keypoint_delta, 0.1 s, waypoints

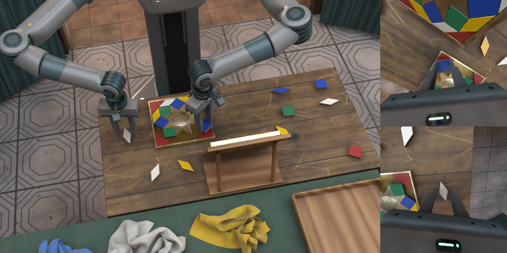R -303 1436 1034, 0 100 0, -100 0 6, 45. L -22 1409 1042, 1 100 0, -64 1 -77, 40. Base. Camera 1471, -4 81 59, 100 5 0

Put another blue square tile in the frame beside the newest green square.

R500500500501499501501499499 L427516485505499501492500499 B500500500
